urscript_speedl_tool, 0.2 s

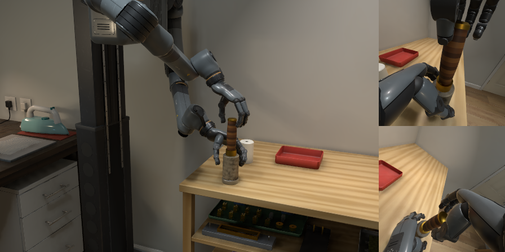R 149 375 1379, 0 100 0, 83 0 -55, 54, tips 17 11 123, 27 81 125, 6 83 124, -16 83 121. L 145 519 1377, 10 71 -69, -99 -1 -16, 74, tips 17 -2 124, 28 -92 125, 6 -93 125, -17 -92 121. Base. Camera 601, 0 28 96, 100 0 0

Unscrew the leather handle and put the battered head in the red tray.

speedl(in_tool([0.003, -0.014, 0.002, 0.00, 0.00, 0.00]), a=5) # right
rq_move(135) # right
set_thumb([-0.001, 0.030, 0.000]) # right
set_index([0.000, -0.026, 0.000]) # right
set_middle([0.000, -0.022, 0.004]) # right
set_ring([0.002, -0.028, 0.000]) # right
speedl(in_tool([0.000, 0.000, 0.000, 0.00, 0.00, 0.00]), a=5) # left
rq_move(78) # left
set_thumb([-0.001, -0.025, 0.000]) # left
set_index([-0.001, 0.022, 0.000]) # left
set_middle([0.000, 0.024, 0.000]) # left
set_ring([0.001, 0.026, 0.000]) # left
set_base([0.000, 0.000, 0.00])
